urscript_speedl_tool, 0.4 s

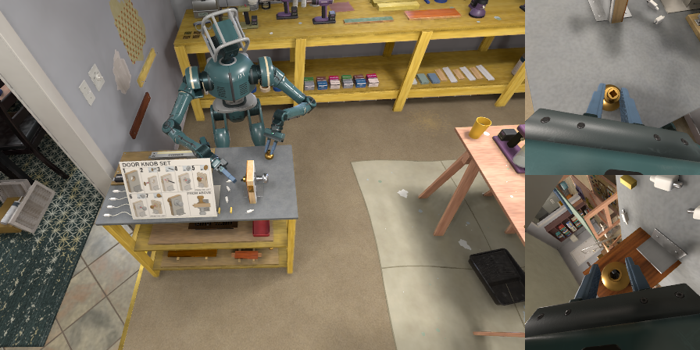R -211 1131 877, 72 34 -61, -1 88 48, 44. L -34 1208 1129, -34 74 -58, -86 -1 50, 25. Base. Camera 1258, -5 78 62, 100 6 0

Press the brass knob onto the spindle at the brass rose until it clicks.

speedl(in_tool([-0.093, 0.008, -0.087, -0.20, 0.06, 0.10]), a=5) # right
rq_move(79) # right
speedl(in_tool([0.059, 0.006, -0.069, -0.06, 0.07, -0.08]), a=5) # left
rq_move(253) # left
set_base([0.000, 0.000, 0.000])
